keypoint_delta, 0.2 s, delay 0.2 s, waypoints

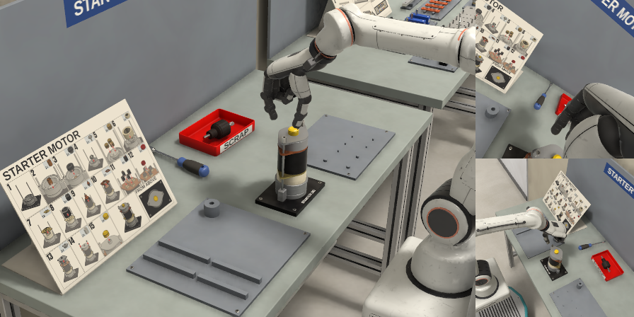R 115 855 1623, 0 100 0, -78 0 62, 27, tips 21 33 177, 22 100 178, 9 62 106, -14 57 93, -31 56 84. Base. Camera 1109, 0 51 86, 100 0 0

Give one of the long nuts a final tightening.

R532440545507501499495501499t500499500i500501500m500499499r500500499l501500499 B500500500
